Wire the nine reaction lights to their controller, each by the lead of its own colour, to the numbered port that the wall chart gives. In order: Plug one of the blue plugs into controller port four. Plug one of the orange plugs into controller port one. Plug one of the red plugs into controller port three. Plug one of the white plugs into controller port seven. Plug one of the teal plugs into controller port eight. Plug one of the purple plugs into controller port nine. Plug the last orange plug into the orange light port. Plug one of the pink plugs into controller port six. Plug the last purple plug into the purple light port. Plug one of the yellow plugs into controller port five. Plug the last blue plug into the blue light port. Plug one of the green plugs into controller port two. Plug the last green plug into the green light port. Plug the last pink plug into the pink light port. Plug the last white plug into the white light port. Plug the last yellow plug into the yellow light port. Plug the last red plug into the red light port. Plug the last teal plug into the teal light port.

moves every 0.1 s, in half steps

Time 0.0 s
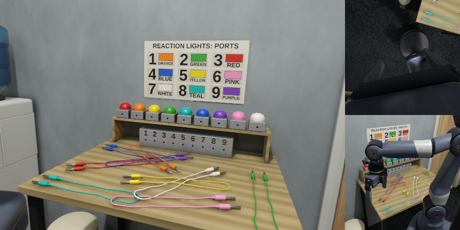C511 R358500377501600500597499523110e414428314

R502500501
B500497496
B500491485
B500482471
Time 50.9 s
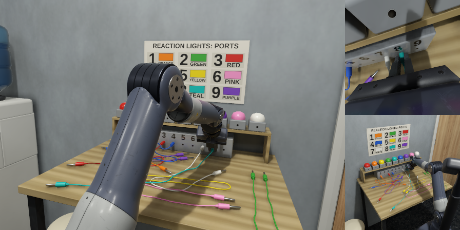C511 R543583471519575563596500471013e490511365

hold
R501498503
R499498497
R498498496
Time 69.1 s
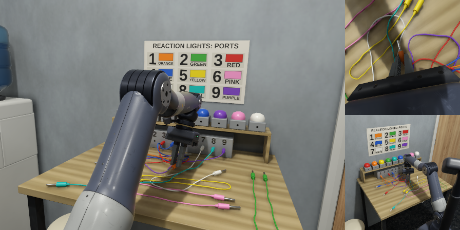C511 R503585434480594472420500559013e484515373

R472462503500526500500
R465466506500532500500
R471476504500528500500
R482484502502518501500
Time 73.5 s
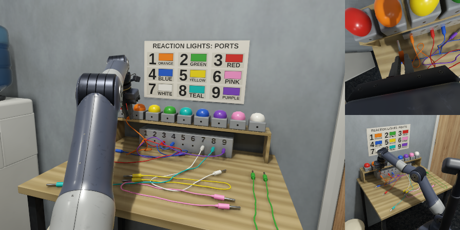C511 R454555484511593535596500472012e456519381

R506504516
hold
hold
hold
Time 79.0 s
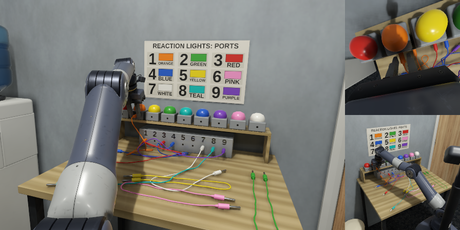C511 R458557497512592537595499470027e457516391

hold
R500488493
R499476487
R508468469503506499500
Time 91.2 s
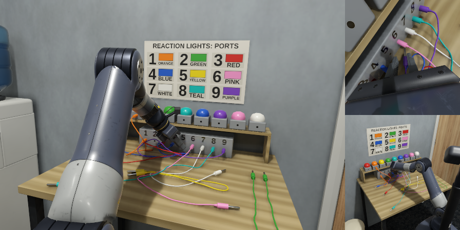C511 R511583474560573531547499411026e468503379

R501502496495500497493
R501508496489500495500
R498514499491500496500
R498516499493500496500
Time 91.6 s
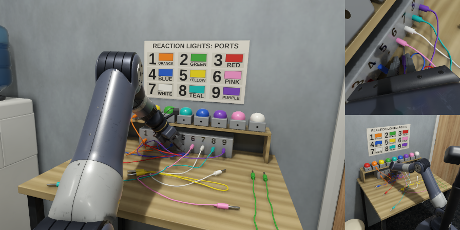C511 R511585474563573527546493412019e468505381

R499518497
R501518498
R501516498
R499512497500500500481
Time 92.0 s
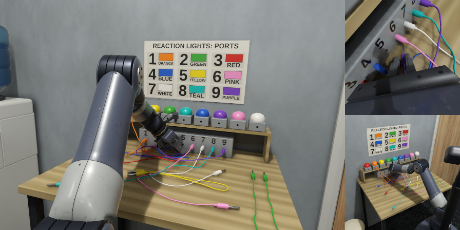C511 R511589474563573526546491412019e468507383

R499506497
hold
hold
hold
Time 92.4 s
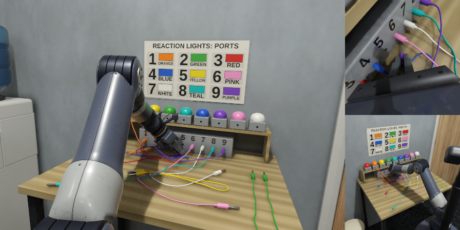C511 R511589474563573526546491412012e467507383

R493492496503500502500
R487480491507500504500
R483462482511490505500
R486448471510480507500
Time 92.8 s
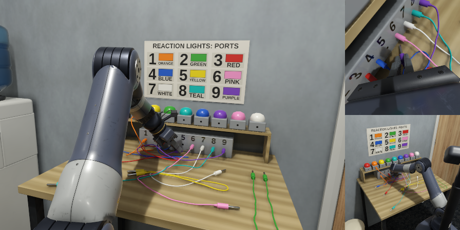C511 R508584472560573533551497414012e467503379

R508436467507468504500
R534432467503460502500
R556438470499456502500
R568442473499454502500
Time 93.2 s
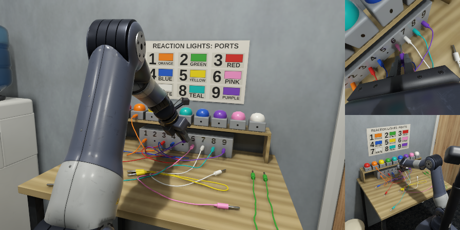C511 R514572466548574548572500430012e471492362

R570446477500456500500
R568448478500458500500
R564452480500456500500
R556456484501456498500
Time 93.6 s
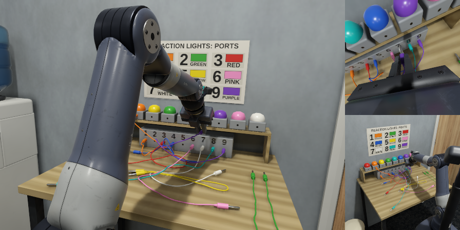C511 R531560461527574562592500460013e478488353

R554464491501468498500
R556476499
R550488504500496500500
R540494505
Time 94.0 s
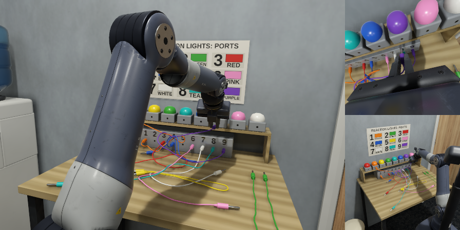C511 R542556461520574564595500470013e484490353

R524496504
hold
R501498498501500498500
hold
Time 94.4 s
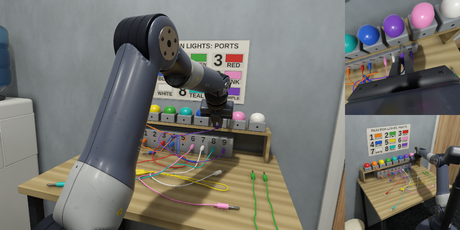C511 R544556461521573565595500470013e486491355

hold
R502496501501498498500
R503494502503496499500
R503494502
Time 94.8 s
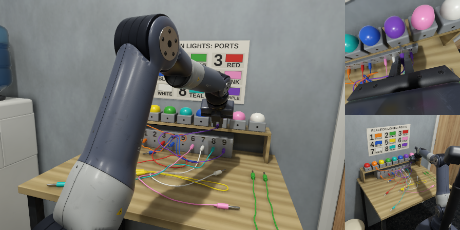C511 R545555462520573566596500471013e486491355

R501496503
R502498508
R506500513
R508500520500498500500
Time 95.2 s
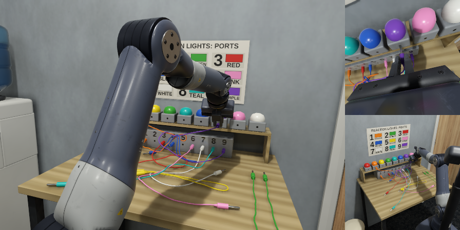C511 R545555464520573566596500471013e487492356

R508496527
R509496530
R511498531
R508498527
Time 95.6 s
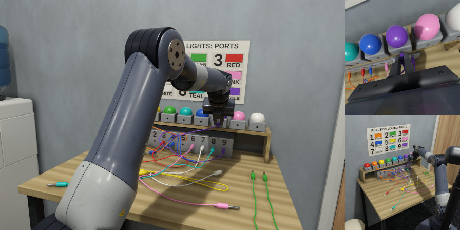C511 R547555469519574565596500472012e490495361

R509498526
hold
hold
R502496504
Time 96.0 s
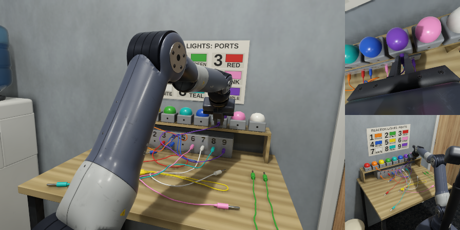C511 R547555471518574565596500472012e490496362

R501498498
R499498497
R499496497
hold
hold
